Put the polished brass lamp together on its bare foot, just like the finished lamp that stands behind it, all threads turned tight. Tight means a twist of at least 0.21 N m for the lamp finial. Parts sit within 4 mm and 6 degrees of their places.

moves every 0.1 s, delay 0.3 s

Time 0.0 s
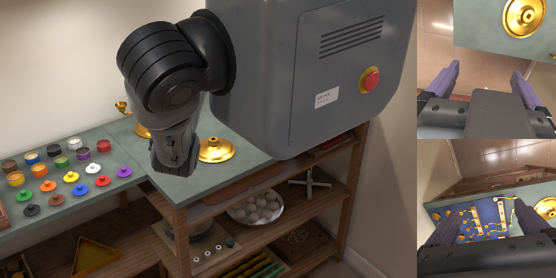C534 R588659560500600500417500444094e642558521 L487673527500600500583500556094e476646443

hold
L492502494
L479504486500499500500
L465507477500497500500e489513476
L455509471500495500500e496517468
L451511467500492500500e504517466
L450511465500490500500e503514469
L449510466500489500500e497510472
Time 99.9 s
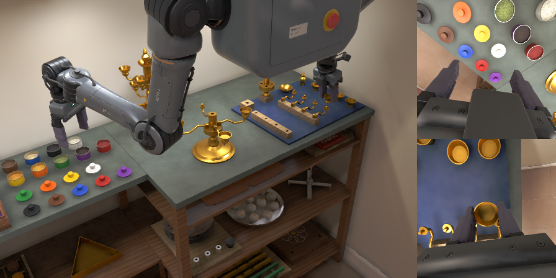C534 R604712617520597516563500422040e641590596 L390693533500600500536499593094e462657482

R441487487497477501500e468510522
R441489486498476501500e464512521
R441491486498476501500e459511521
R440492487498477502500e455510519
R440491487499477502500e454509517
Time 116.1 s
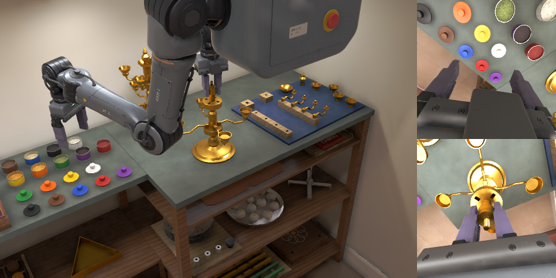C534 R496677564499600500595501531028e541572611 L390693533500600500536500593094e462657482

hold
hold
R500497500
R500490500
R500481501
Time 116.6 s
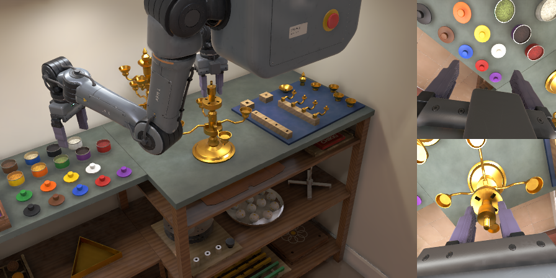C534 R496677564499600500595501531041e541572610 L390693533500600500536500593094e462657482

R500473501
R502471501
R507475504
R514483510500502500487
R524496519500504500500
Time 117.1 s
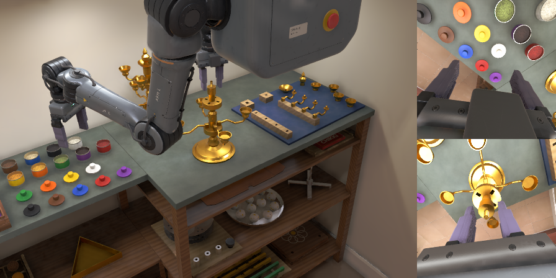C534 R496669564499600500595501531041e543567611 L390693533500600500536500593094e462657482

R533508525499508500500e539502515
R539517529499514500500e547507516
R540523531500518500500
R541526530500521500500
R540527529500522500500
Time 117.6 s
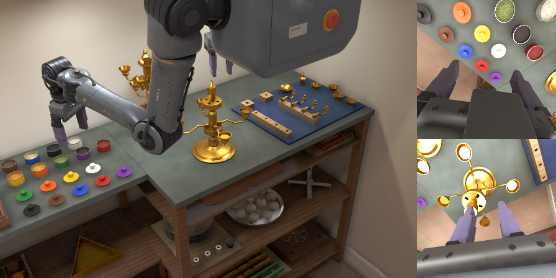C534 R506663572499600500597501525041e557563616 L390693533500600500536499593094e462657482

R539528529500522500500
R539528530500523500500e551516499
R539528530500523501500e551513495
R539528530500522501500e551516491
R539528529499522500500e551520488
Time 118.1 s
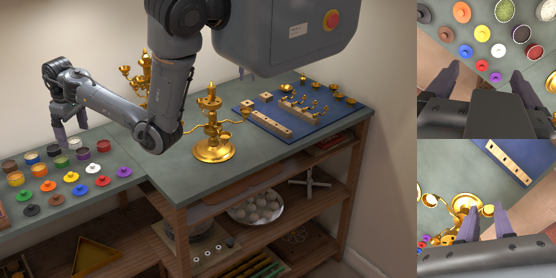C534 R528677588499600499599501486028e585573621 L390693533500600500536499593094e462657482

R539527529499522500500
R539528530500523500500
R538529530500522500500
R538530529500520500500e528514485
R536530527500517500500
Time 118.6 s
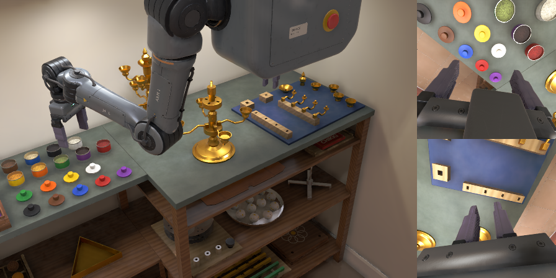C534 R550693605498600499584501445028e612582616 L390693533500600500536499593094e462657482

R533530525500511500500
R526527521500506501500
R517522513
R509515506
R502507503
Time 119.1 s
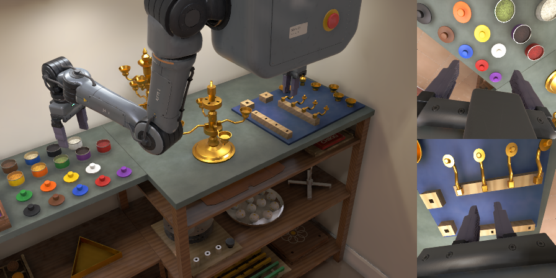C534 R571709620498600499561501420028e625588609 L390693533500600500536499593094e462657482

hold
hold
hold
R500500500
hold
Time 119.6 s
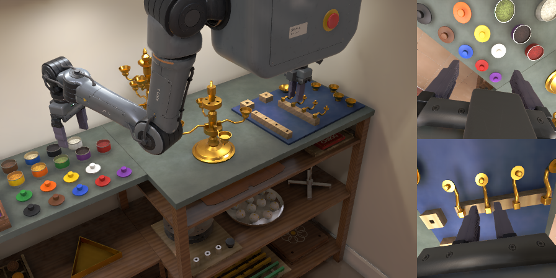C534 R576716624497600499559501419028e624591609 L390693533500600500536500593094e462657482

R500500499
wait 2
R500508499500500499500
R500515499
R500516499
R500512500
R500507500
hold
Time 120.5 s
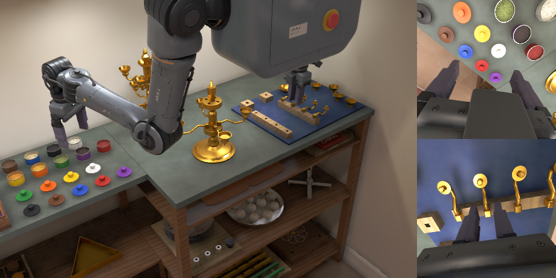C534 R575721623498600499559500419028e622592609 L390693533500600500536500593094e462657482

hold
R500499500500500500472
hold
hold
hold
hold
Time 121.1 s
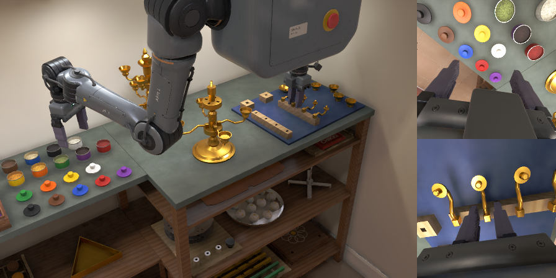C534 R576723623498600499559500419028e621594610 L390693533500600500536500593094e462657482

hold
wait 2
R501489500
R499477500
R492471496e508485499
R482471489500499500500e501487502
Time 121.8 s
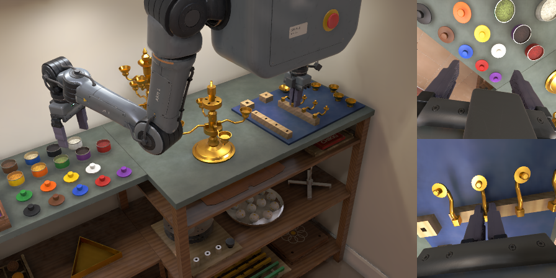C534 R575723623498600499559500419011e621594610 L390693533500600500536500593094e462657482

R470471481500497500500e493492505
R461472475500494499500e483494510
R455473472500492499500
R454474472500491500500
R455475471500490500500
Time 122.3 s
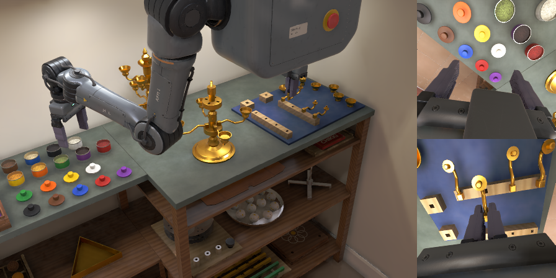C534 R568708619498600499560501420011e623588610 L390693533500600500536500593094e462657482

R454476471500490500500e457497514
R453477471501490500500e451494514
R453477471501490500500
R454476471500490499500
R454476471500490499500
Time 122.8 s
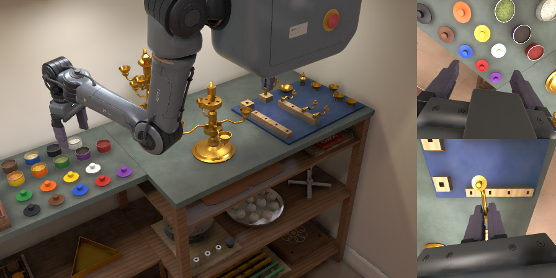C534 R543694603498600500573501432011e606586617 L390693533500600500536500593094e462657482

R453478470500490500500
R453480469500491500500e439483495
R456483470500493500500e441479491
R461486473500495500500e450486488
R472493477e464495489
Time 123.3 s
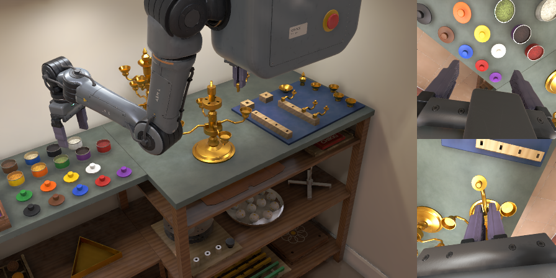C534 R517681587499600501585501447011e576583621 L390693533500600500536500593094e462657482

R482499483
R491501492
R497500498
hold
hold
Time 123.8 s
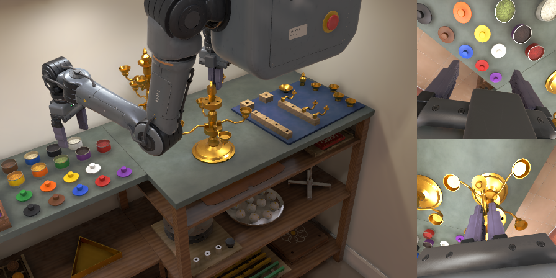C534 R499676573499600501589501454011e551577615 L390693533500600500536500593094e462658482

hold
R502501498
R503501497500501500500
R503502496
R502503497
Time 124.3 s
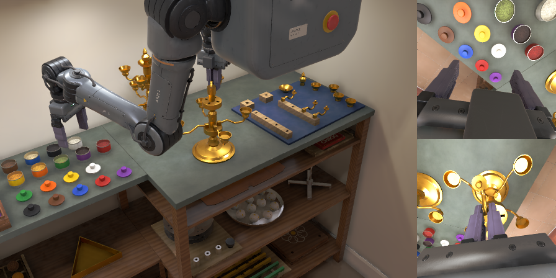C534 R498676573499600500589501454011e551578615 L390693533500600500536500593094e462658482

R502503498
R501503499
R500503500
R499503500
R500503501
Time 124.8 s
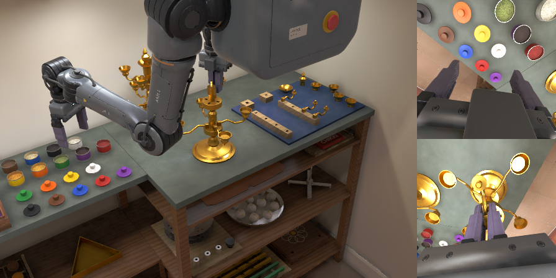C534 R500677571499600500588501453011e551579615 L390693533500600500536500593094e462658482

R500504501
R500505500
R500505500
R500505500
R500505500
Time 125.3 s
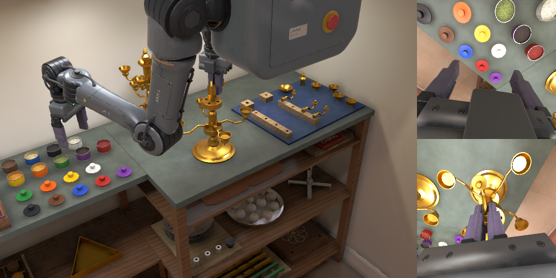C534 R499679571499600500588501453011e551580615 L390693533500600500536500593094e462658482

R500503501
hold
hold
R500501500500501500510
hold
hold
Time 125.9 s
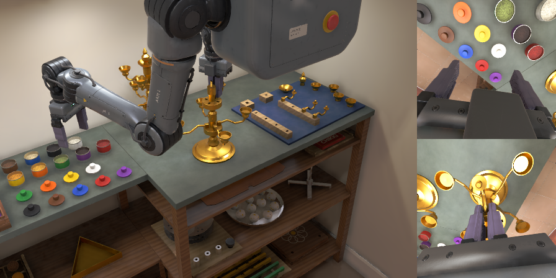C534 R499681571499600500588501453011e550582615 L390693533500600500536500593094e462658482

hold
hold
R500495500
R501488501
R503480504
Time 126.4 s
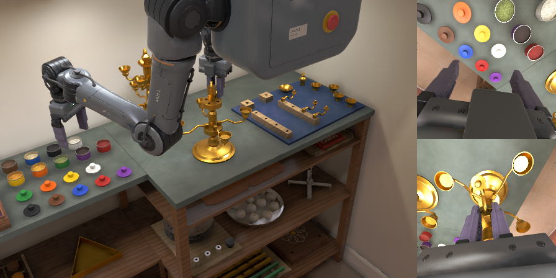C534 R499682571499600500588501452021e550582615 L390693533500600500536500593094e462658482

R506473507500500500506e507470503 Le500499500
R513476514500501500500e515466505
R521485521500502500500
R530498527500504499500
R535509532499506499500
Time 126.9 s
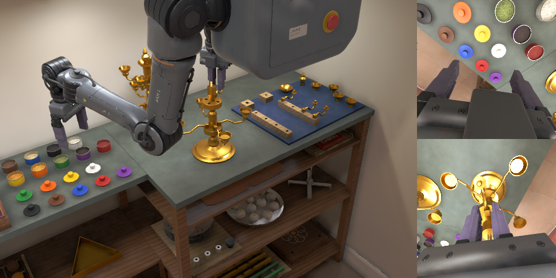C534 R501674573499600500588501452021e553575616 L390693533500600500536500593094e462658482

R537518536499507500500
R539523537500508500500e550511505
R540527536500509500500e548510502
R539528536500509500500e548511500
R539529536500509500500e544512496
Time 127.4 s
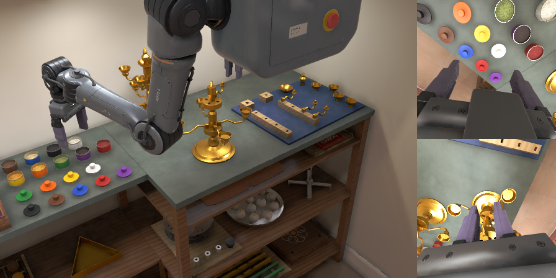C534 R517674588499600499583500445027e575572621 L390693533500600500536499593094e462657482

R539530535499509500500e539511494
R538529536500509500500e537514492
R538529536500510500500e536518490
R538530536500509500500
R538531536500508500500
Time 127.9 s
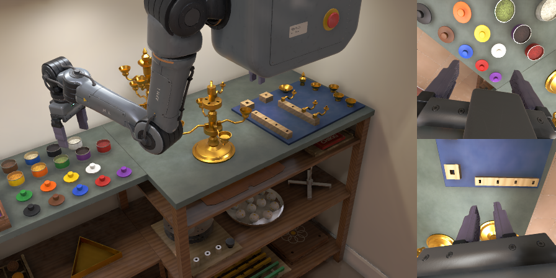C534 R539690608499600498573499431027e599578620 L390693533500600500536499593094e462657482

R535530533500507500500e517515492
R532531530500505500500e511518493
R525528522500503500500
R515522514
R507514507
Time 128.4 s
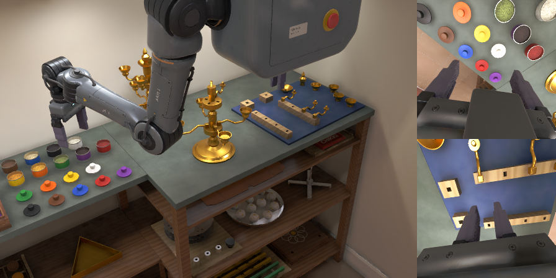C534 R560706628499600498561499421027e613587615 L390693533500600500536499593094e462657482

hold
hold
hold
R500500500
R500502500
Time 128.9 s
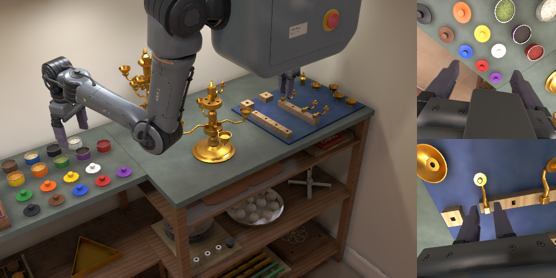C534 R568717635499600498559499419027e614592614 L390693533500600500536500593094e462657482

R500509500501500501500
R500514500
R500515500
R499512501
R499506500
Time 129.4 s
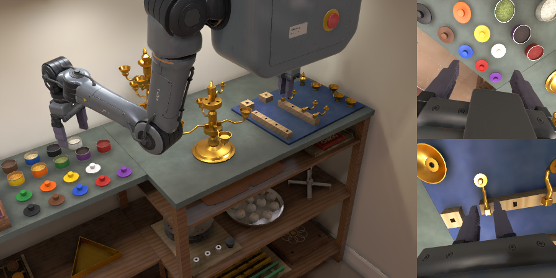C534 R568719635498600499559500419027e613593614 L390693533500600500536500593094e462657482

hold
R500500500501501501473
R500500500
R500500499500500500500
R500500500
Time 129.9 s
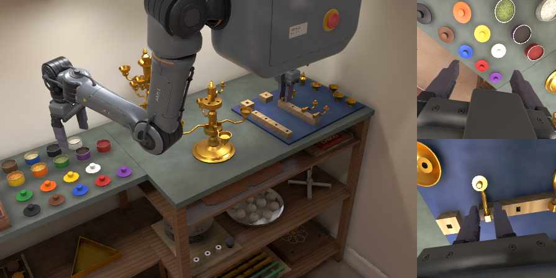C534 R567723635498600499559500419027e611596614 L390693533500600500536500593094e462657482

hold
hold
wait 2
R501488501
R500476499
R498471492500498500500
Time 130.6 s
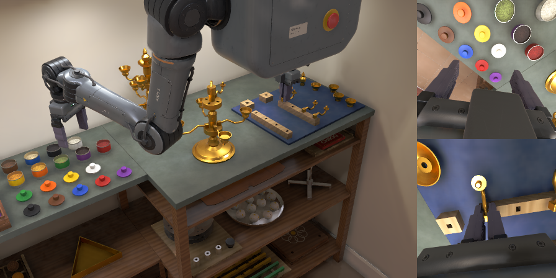C534 R567723635498600499558501419011e612596613 L390693533500600500536500593094e462657482

R494471480500495500500e513483498
R490471465500486500500
R487471454500475500500
R485474450500462500500
R485477451501454500500
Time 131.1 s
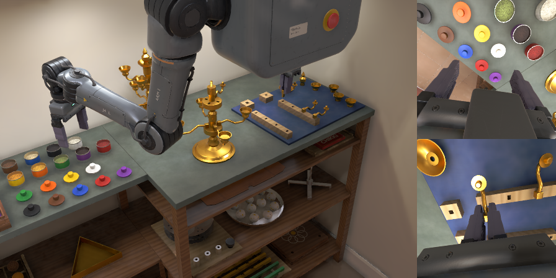C534 R566712630498600500561501421011e618589612 L390693533500600500536499593094e462657482

R484479453501450500500e490493505
R483479454501449500500e486497506
R480479456501449500500e480501508
R477479457500448500500
R473478460500448500500
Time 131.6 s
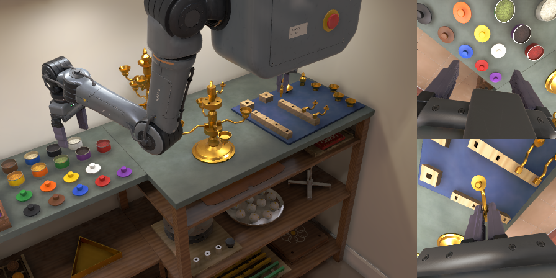C534 R558697604498600500598502482011e619584613 L390693533500600500536500593094e462657482

R471477462501449500500
R468478465501449500500e440491513
R466478467501449499500e433488510
R463478470501449499500e429482504
R460478472500449500500e433479497
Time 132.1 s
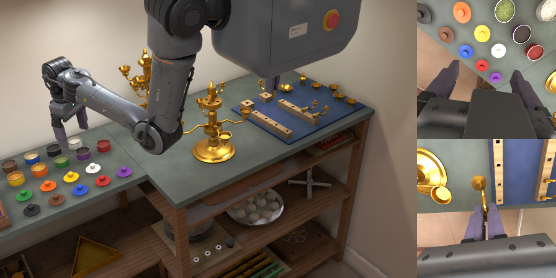C534 R545685581498600500569502572011e601583619 L390693533500600500536500593094e462657482

R458479476500449500500e439480491
R457479478500450500500e446480487
R454480480500450500500
R453483481500453500500
R454488484500463500500
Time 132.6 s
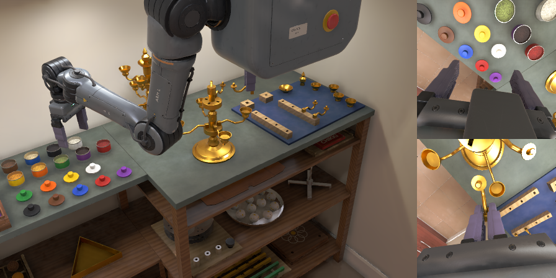C534 R524673565499600500478500597011e564574619 L390693533500600500536500593094e462657482

R459497487500474500500
R469509492500484500500
R480519497500491501500
R490522501500496501500
R497520503
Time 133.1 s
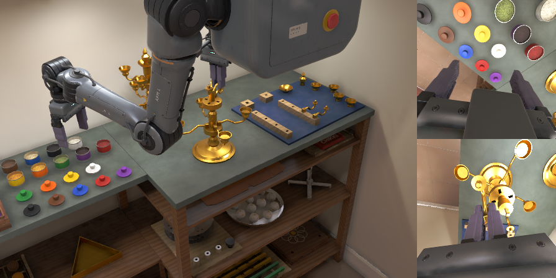C534 R499666556500600500416500555011e540567609 L390693533500600500536500593094e462657482

R500512502
R500504501500500500500
hold
hold
hold
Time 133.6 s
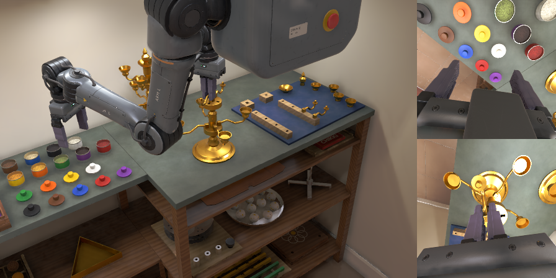C534 R494676556499600500412500547011e535573607 L390693533500600500536500593094e462657482

R499500502
R498500503
R498501504499500500500
R498501503
R498502502
R498502502
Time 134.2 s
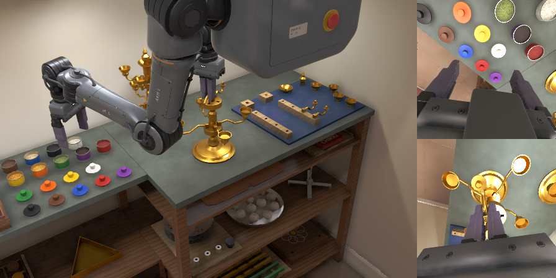C534 R493676557500600500412500547011e535573607 L390693533500600500536500593094e462657482

R499502501
R500502501
R500503500
R500503500
R500504500
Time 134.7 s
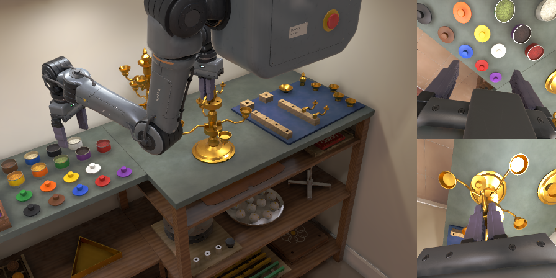C534 R492677558500600499412500547011e536574607 L390693533500600500536500593094e462657482

R500505500
R500505500
R500505500
R500505500
R500505500
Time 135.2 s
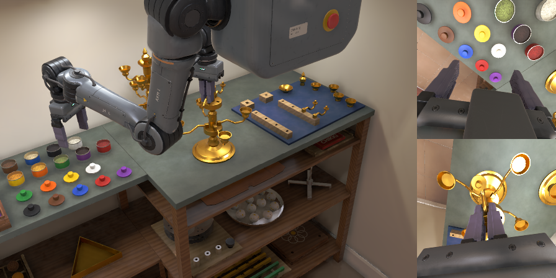C534 R492679558500600499412500547011e536575607 L390693533500600500536500593094e462657482

hold
hold
R500500500500500500510
hold
hold
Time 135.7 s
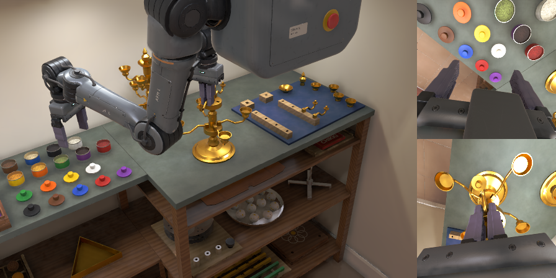C534 R492682558500600499412500547011e535577607 L390693533500600500536500593094e462657482

hold
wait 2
R500499500
R500493499
R500484499500501500500
R501469500500503500500
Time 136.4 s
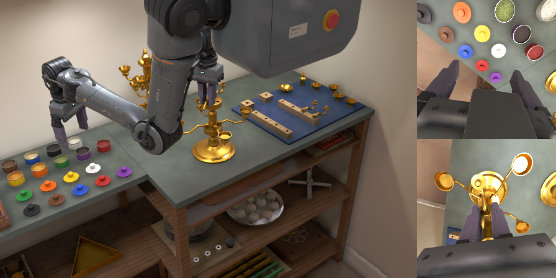C534 R492682558500600499412500547021e535577607 L390693533500600500536500593094e462657482

R504457501500506500506e508469503
R510456503500511499500
R516463506500517499500e518470506
R522476509500521500500e523474508
R527487511500525500500e527484511
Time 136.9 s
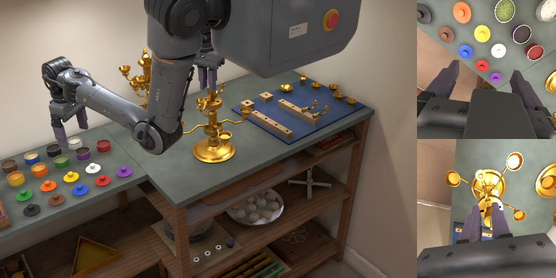C534 R494666558499600499415500553021e538568608 L390693533500600500536499593094e462657482

R534498514500532500500e533499515
R538508517500539500500e538509517
R542518519500546500500e542516517
R544524519500550500500e546521516
R545527519499552500500e550524512
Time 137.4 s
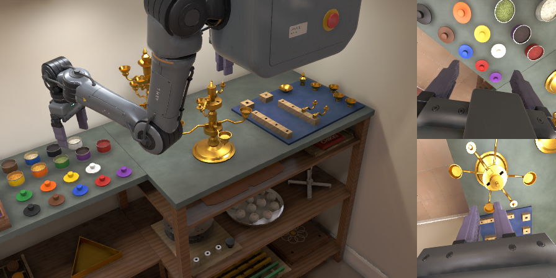C534 R509658564499600499452500587027e552558614 L390693533500600500536499593094e462657482

R545529520499553501500
R544529520500553501500
R544529519500553500500
R544529520499552500500
R544529520499552501500
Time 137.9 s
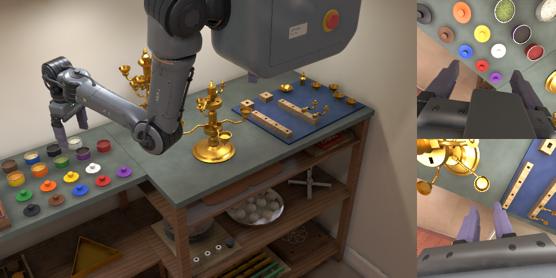C534 R533672575497600500545501589027e579570621 L390693533500600500536499593094e462657482

R544529520499552501500
R544529520499553501500
R544530520499553501500
R544530519499551501500e551509466
R544531520498548501500
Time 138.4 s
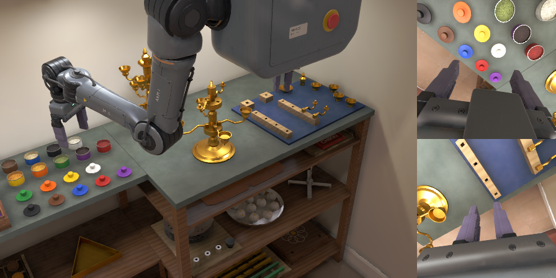C534 R557688586497600500599503509027e615582615 L390693533500600500536499593094e462657482

R545533521498543501500
R542533520499531501500
R537532517500519501500
R526527512500509500500
R514520507
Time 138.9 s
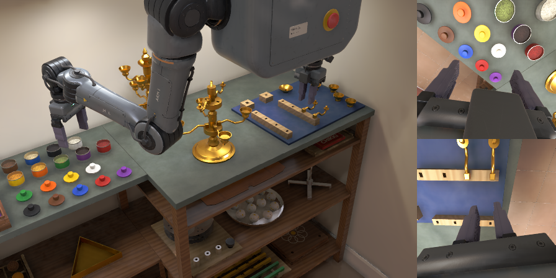C534 R582705597496600501569503428027e640586598 L390693533500600500536499593094e462657482

R505511503
hold
hold
hold
hold
